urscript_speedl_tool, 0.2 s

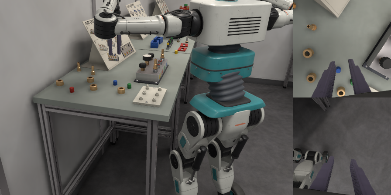R 624 362 1626, 0 100 0, 93 0 37, 40. L -152 382 1322, 1 100 0, 91 -1 41, 32. Base. Camera 1390, 1 43 90, 100 -2 0

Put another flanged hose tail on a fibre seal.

speedl(in_tool([0.000, 0.000, 0.000, 0.00, 0.00, 0.00]), a=5) # right
rq_move(176) # right
speedl(in_tool([0.161, -0.132, 0.084, 0.02, -0.02, -0.03]), a=5) # left
rq_move(192) # left
set_base([0.000, 0.000, 0.00])
